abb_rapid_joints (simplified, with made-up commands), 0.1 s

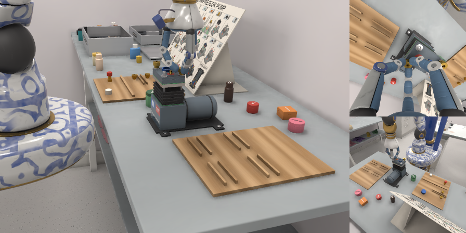R joints 47 12 51 112 -12 60 -87, 441 -17 164, 0 -1 -100, -9 100 -1, 11, tips 0 -13 146, 13 4 146, -11 8 146. Torso joints 542. Base. Camera 167 -825 406, 28 87 -40, 96 -29 3
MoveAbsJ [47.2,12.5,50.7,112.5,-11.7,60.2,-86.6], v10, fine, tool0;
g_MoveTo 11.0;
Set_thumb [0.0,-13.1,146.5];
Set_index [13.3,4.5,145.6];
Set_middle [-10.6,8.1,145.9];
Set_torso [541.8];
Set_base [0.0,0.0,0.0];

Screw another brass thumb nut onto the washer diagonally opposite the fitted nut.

MoveAbsJ [42.5,11.6,45.3,112.2,-10.1,60.0,-59.8], v300, fine, tool0;
g_MoveTo 0.0;
Set_thumb [0.0,4.7,137.1];
Set_index [-9.2,-3.0,132.6];
Set_middle [8.8,-5.5,132.4];
Set_base [0.0,0.1,0.0];
